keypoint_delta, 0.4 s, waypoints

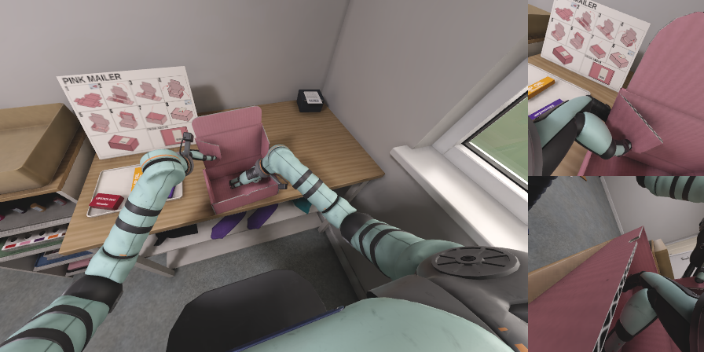R -48 561 377, -13 93 34, -95 -2 -30, 81, tips 7 -14 100, 16 96 100, 3 93 103. L -164 429 395, 66 55 51, 74 -35 -58, 25, tips 12 -20 104, 17 -55 105, 4 -59 106. Base. Camera 1369, 3 80 59, 100 -3 0

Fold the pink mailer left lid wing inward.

R500509501501500500501501500t506508503i502493503m501497501 L490499502503508482518490491t501500500i500501500m500502499 B500500500
